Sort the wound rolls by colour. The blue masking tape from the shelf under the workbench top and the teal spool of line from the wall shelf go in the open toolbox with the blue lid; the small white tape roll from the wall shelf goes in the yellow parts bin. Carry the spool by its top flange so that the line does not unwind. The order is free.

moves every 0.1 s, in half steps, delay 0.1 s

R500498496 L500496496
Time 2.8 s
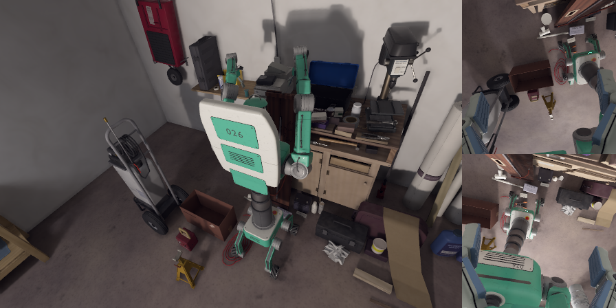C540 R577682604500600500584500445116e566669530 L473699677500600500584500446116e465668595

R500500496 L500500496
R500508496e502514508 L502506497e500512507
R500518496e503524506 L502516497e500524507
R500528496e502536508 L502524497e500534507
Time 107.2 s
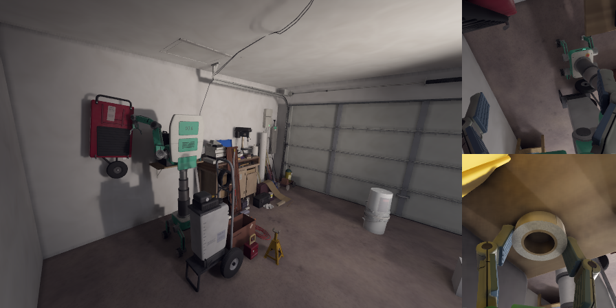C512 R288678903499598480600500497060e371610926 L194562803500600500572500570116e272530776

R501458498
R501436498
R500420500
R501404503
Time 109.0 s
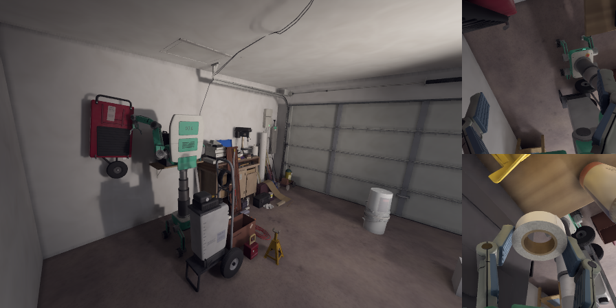C512 R287639905499598480600500497060e372591924 L194562803500600500572500570116e272530776

R481494586500512500500e477516495
R481492599500512500500
R480492603502512501500
R480490603504514501500
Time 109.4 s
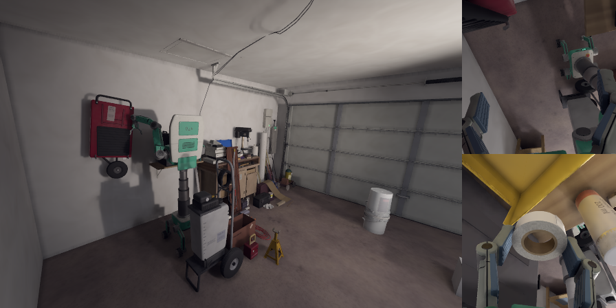C512 R284638922498598479599499489060e369593923 L194562803500600500572500570116e272531776

R481498599502514501500
R483520587502512501500
R486546569502510501500
R493566542
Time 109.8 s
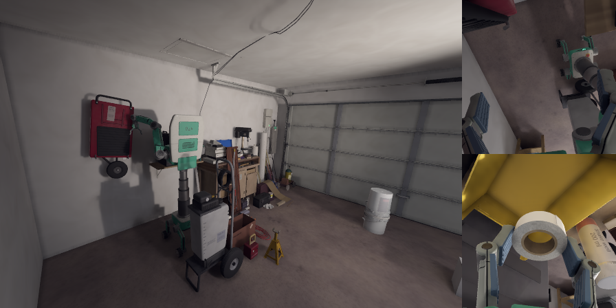C512 R280639943496598479598499480060e359595920 L194562803500600500572500570116e272531776

R499578516
R501584503
R503584497
R503582497
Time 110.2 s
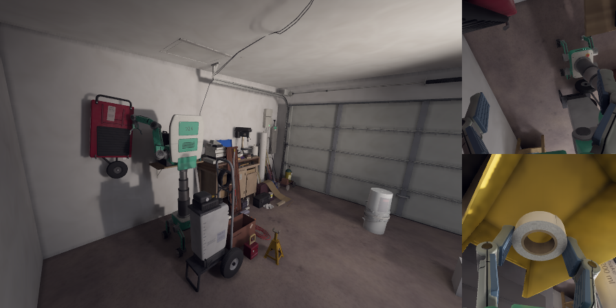C512 R278655949496598480598500478060e356603919 L194562803500600500572500570116e272531776

R503576497
R501558496
R501540496
R501528496
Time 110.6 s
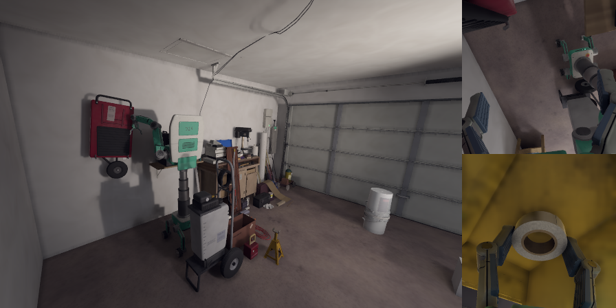C512 R278671949496598480597500478060e356611920 L194562803500600500572500570116e272531776

R503522497
R503512497
hold
hold
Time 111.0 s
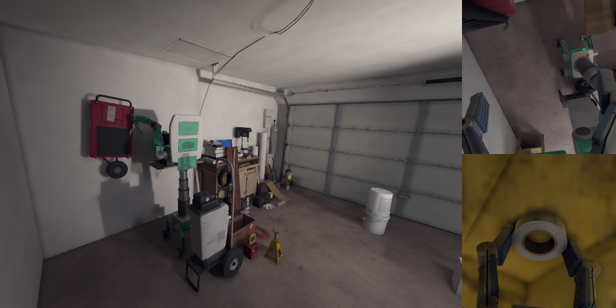C512 R278677949496598480597500478060e356614920 L194562803500600500572500570116e272531776

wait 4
R503494497
hold
hold
hold
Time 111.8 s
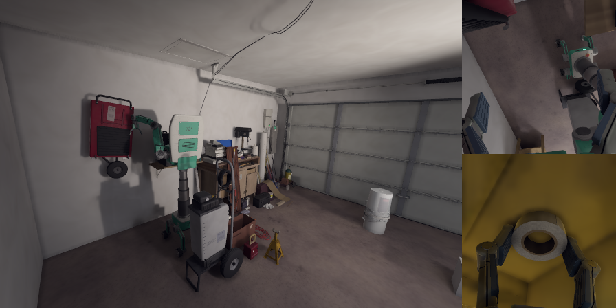C512 R278676949496598480597500478060e356613920 L194562803500600500572500570116e272531776

R503498497500500500513
hold
hold
hold
hold
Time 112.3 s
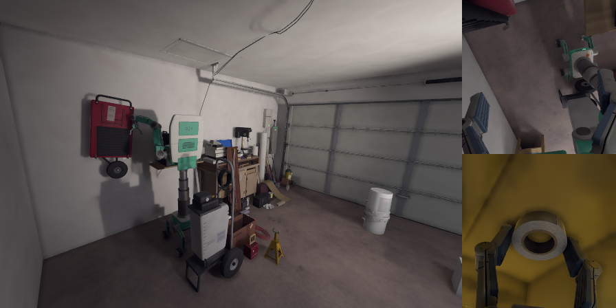C512 R278676949496598480597500478072e356614920 L194562803500600500572500570116e272531776

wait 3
R501484496
R501464496
R503440497
R504422495
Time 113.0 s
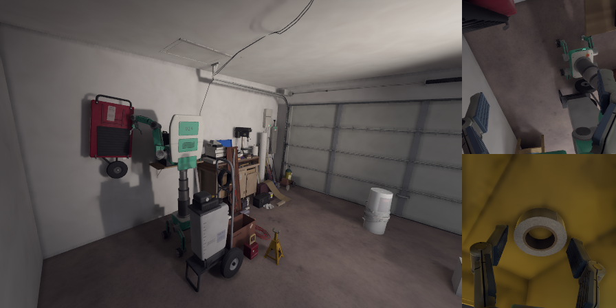C512 R278674949496598480597500478073e356612920 L194562803500600500572500570116e272531776

R503404497
R501394496
R507390498
R516390497503500499500
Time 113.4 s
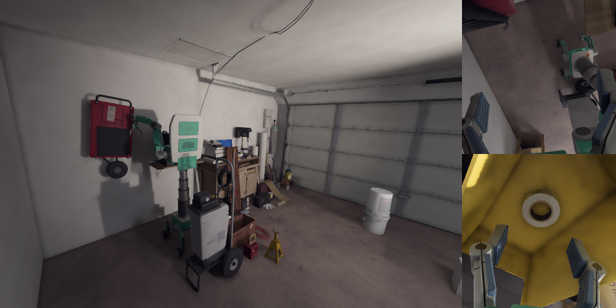C512 R278655949495598480597500478073e357603920 L194562803500600500572500570116e272531776

R543408503505502497500
R575440509509502497500
R601470518511504497500
R613488519511504497500
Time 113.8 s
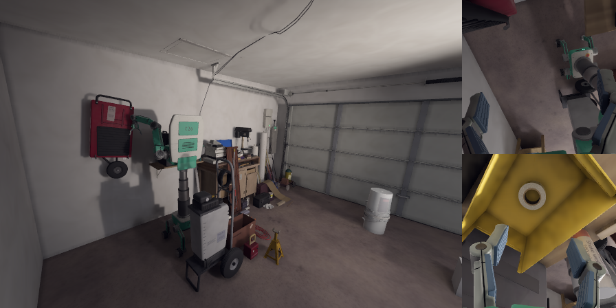C512 R286638950497599484597500477073e365593922 L194562803500600500572500570116e272531776

R615496520512504495500
R612498519514504496500
R610494518514504496500
R610496518512504495500 L501498496
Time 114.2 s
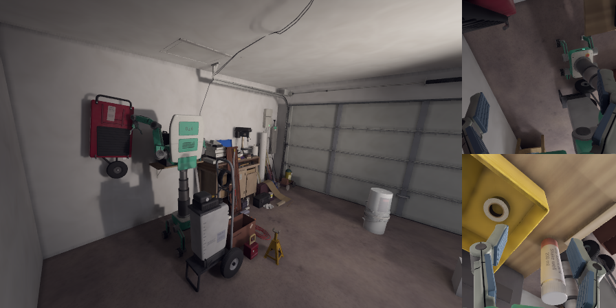C512 R309636955498600494597500474073e389591928 L194562803500600500572500570116e272531776

R610496518513504494500
R610494518513504494500
R608494516512504495500
R608494516514504496500
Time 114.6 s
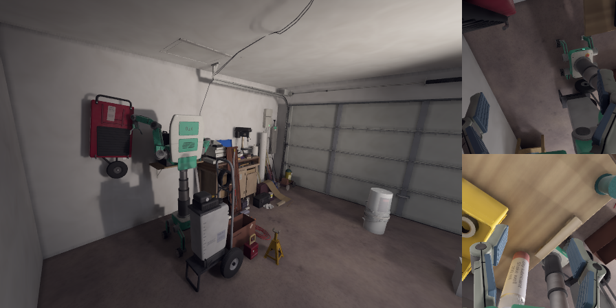C512 R332636959501600503596500471073e411591927 L195562803500600500572500570116e272531776

R608500516514504496500
R606510517512504495500e579530481
R598526516508502496497
R583546516
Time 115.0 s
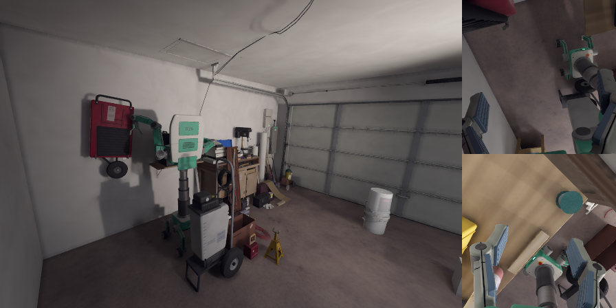C512 R354637963503599513595501468073e430595923 L195562803500600500572500570116e272531776

R565550512
R546542506
R527524502
R511510499
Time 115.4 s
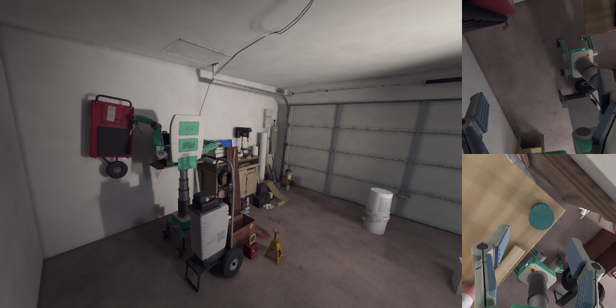C512 R369647966504599514595500468070e441602919 L195562803500600500572500570116e272531776

hold
hold
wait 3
R499494496
R497494495
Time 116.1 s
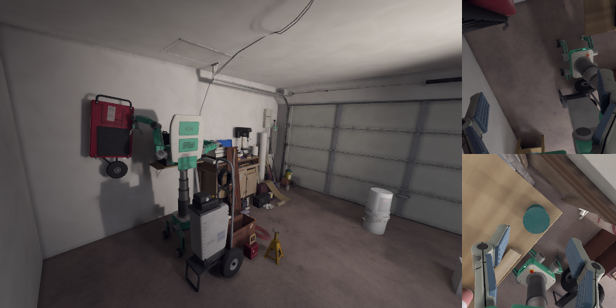C512 R370648967505599514595500468070e442602919 L194562803500600500572500570116e272531776

hold
hold
hold
R502514501
R501532504503502499500
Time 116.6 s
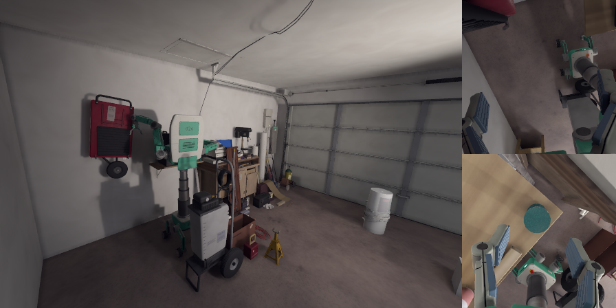C512 R370648966505599514595500468070e442602919 L194562803500600500572500570116e272531776

R500548506
R501552504
R502550501
R501542498
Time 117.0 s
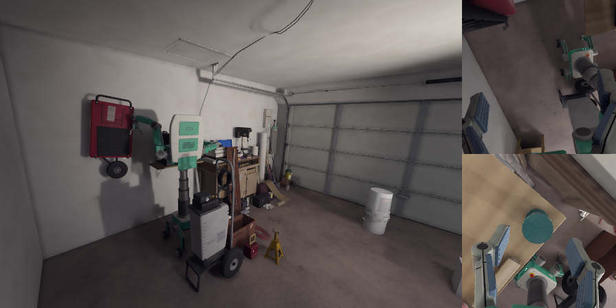C512 R370658968505599515595500467070e442604919 L194562803500600500572500570116e272531776

R499532496
R499522496
R501510496
hold
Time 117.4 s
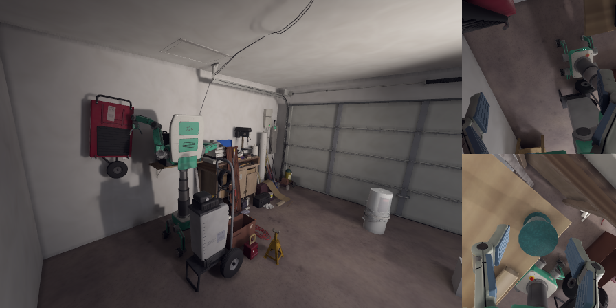C512 R370666968505599515595500467070e442605919 L195562803500600500572500570116e272531776

hold
R499496496500500500468
hold
hold
hold
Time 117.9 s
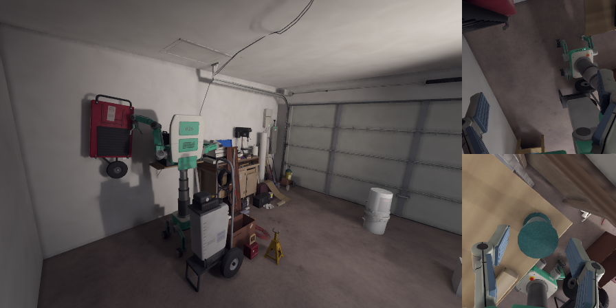C512 R370666968505599515595500467070e442606919 L195562803500600500572500570116e272531776

hold
hold
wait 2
R501492498
R501478498
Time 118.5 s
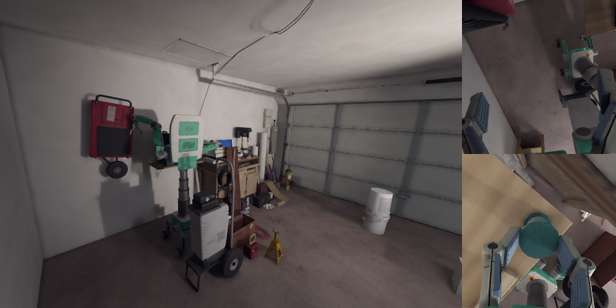C512 R370666968505599515595500467046e442606919 L194562803500600500572500570116e272531776

R501458498
R499436496
R500420494
R495406488500498500500
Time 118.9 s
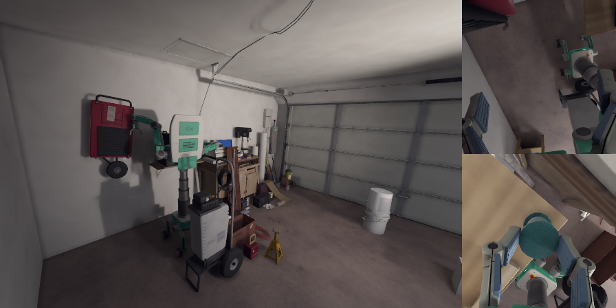C512 R370657968505599515595500467046e442604919 L195562803500600500572500570116e272531776

R493402477500496500500
R484414453500490500500
R477432428500486500500e496490501
R472446411501482498500e496492501
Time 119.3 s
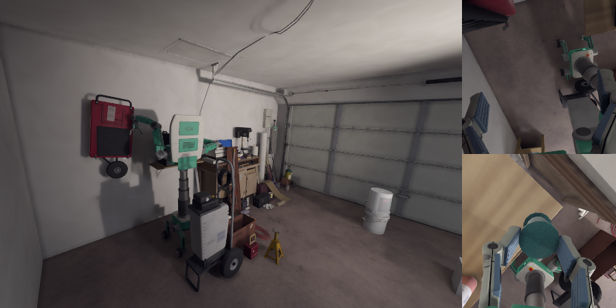C512 R368640962504599515596500472046e442600919 L195562803500600500572500570116e272531776

R470456404499480497500e493490502
R468460404498480499500
R468460404498482499500
R470460404498480499500
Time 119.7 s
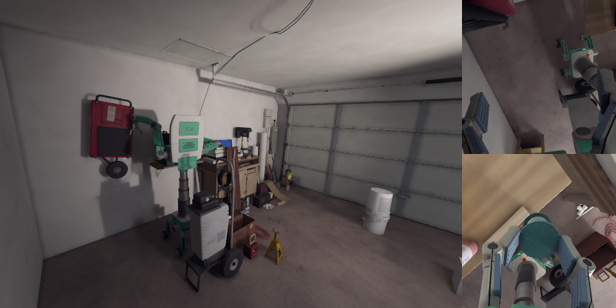C512 R362631943502599516599500485046e441598919 L194562803500600500572500570116e272531776

R470460402498480499500
R468460402497480501500
R468460404499480502500
R468460404500480500500
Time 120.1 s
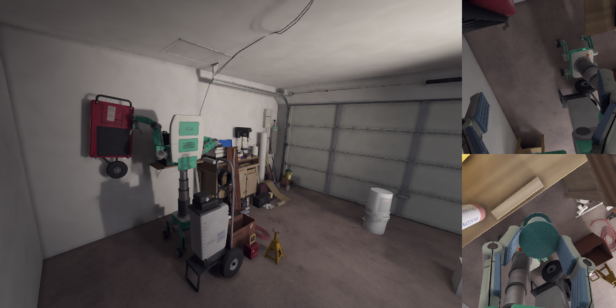C512 R355623924500599516600500500046e437592919 L195562803500600500572500570116e272531776

R468460404498480499500e453464510
R466460401498480499500
R466462403497480501500
R468464408497482501500
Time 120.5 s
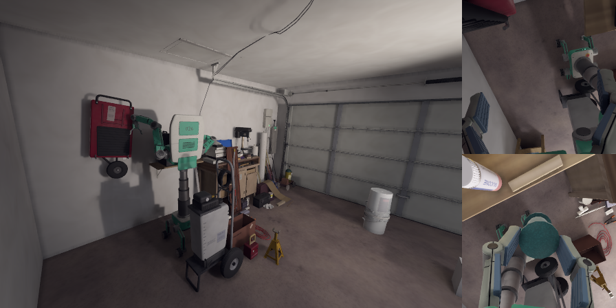C512 R349615905498599516599499514046e429584921 L194562803500600500572500570116e272531776

R472466416498484499500
R478472432500486500500
R484480451500490500500
R492488472497496501500
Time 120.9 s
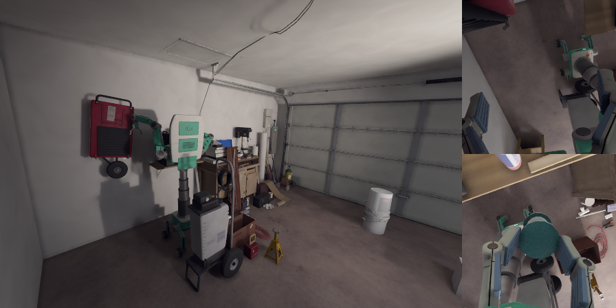C512 R344610889497599516597499525046e419574920 L194562803500600500572500570116e272531776

hold
hold
hold
hold
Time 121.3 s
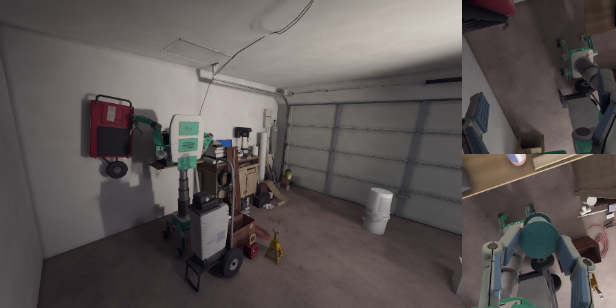C512 R343609888496599515597500525046e417573920 L194562803500600500572500570116e272531776

hold
hold
R499498496
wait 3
B500501500
B499506500
B498513500
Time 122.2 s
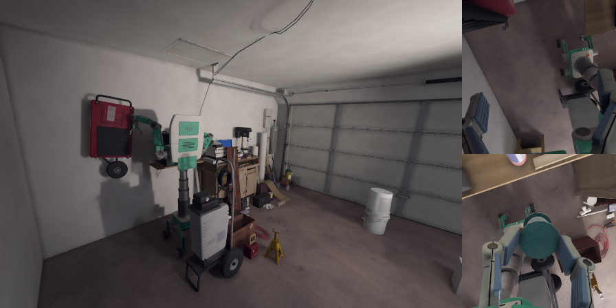C512 R343609887496599515597500525046e417573920 L194562803500600500572500570116e272531776

B498521500
B497529500
B496536500
B495542500
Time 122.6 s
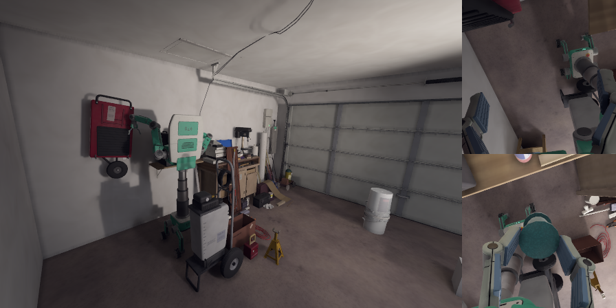C512 R339609882496599514597501525046e411572914 L191561798500600499572501570116e266531770

B495547501
B494553501
B494558500
B493562500
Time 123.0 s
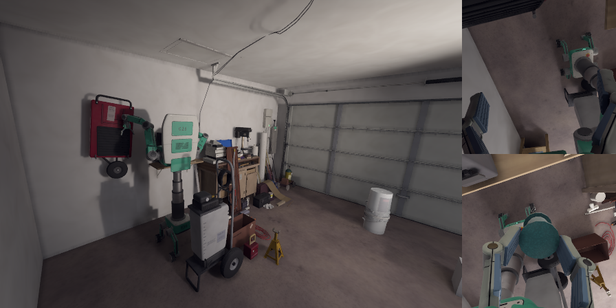C512 R325609866496599515597500526046e398572899 L177562782500600500572500570116e254531755

B493566500
B492569501
B492572501
B492574501
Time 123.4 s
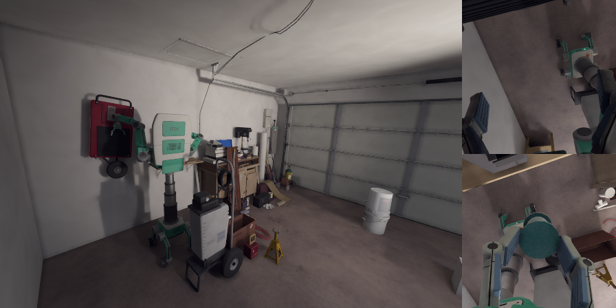C512 R308609846496599515597500526046e381572878 L160562761500600500572500570116e236531734

B492576500
B492576500
B491576500
B491574501
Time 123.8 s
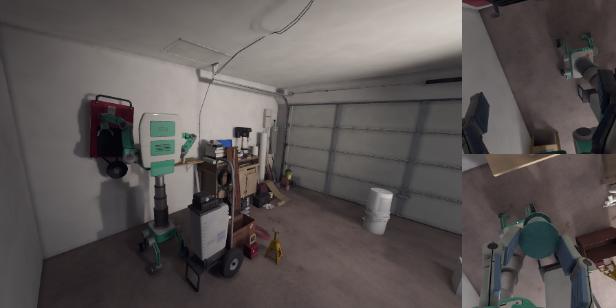C512 R288609822496599515597500526046e361572854 L139562737500600500571500570116e217531710

B492573501
B493570501
B493567500
B493563500
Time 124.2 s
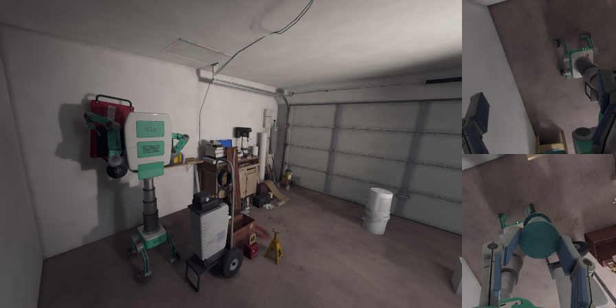C512 R268609798496599515597500526046e342573831 L120562713500600500571500570116e198531687

B493559500
B494554501
B494549501
B495543500
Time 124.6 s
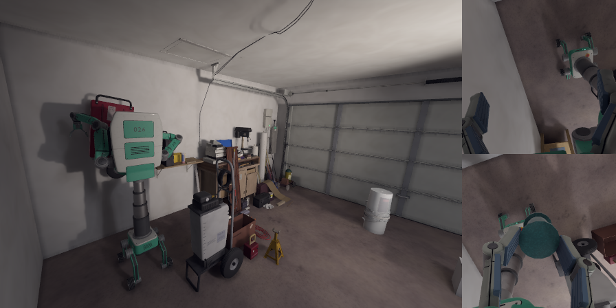C512 R251609778496599515597500526046e326573812 L103562693500600500571500570116e182531667

B496536500
B497529500
B498522501
B498515500
